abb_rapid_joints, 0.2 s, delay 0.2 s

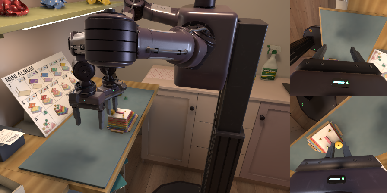R joints 103 -4 -114 93 -64 12 -144, 395 78 114, 0 -1 -100, 49 87 0, 25. L joints 118 61 -124 121 -76 7 56, 402 270 167, 0 0 -100, 100 -2 0, 80. Torso joints 794. Base. Camera 68 868 615, 20 -87 -46, -97 -23 2
T_ROB_R: MoveAbsJ [103.4,-4.2,-114.3,93.1,-64.3,11.7,-143.6], vmax, fine, tool0;
T_ROB_R: g_MoveTo 24.7;
T_ROB_L: MoveAbsJ [118.3,60.9,-124.1,121.2,-75.6,6.7,56.2], vmax, fine, tool0;
T_ROB_L: g_MoveTo 79.7;
Set_torso [794.0];
Set_base [0.0,0.0,0.0];

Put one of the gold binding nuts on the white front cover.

T_ROB_R: MoveAbsJ [102.8,-4.4,-114.8,92.9,-63.8,11.1,-143.6], vmax, fine, tool0;
T_ROB_R: g_MoveTo 11.7;
T_ROB_L: MoveAbsJ [118.3,60.9,-124.1,121.1,-75.6,6.7,56.1], vmax, fine, tool0;
Set_base [0.0,0.1,0.0];
